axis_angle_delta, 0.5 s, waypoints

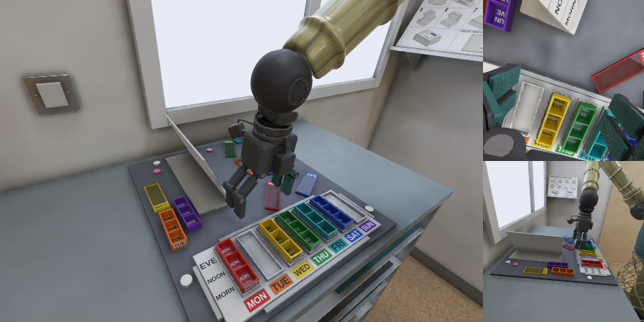R 636 -78 89, 8 -2 -100, -26 -97 0, 106. Base. Camera 447 229 398, 52 -67 -53, -77 -64 4

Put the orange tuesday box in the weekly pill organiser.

position: 5.2 6.0 -0.3; rotation: 0.05 0.05 -1.00 41.6
base: 0.0 0.0 0.0
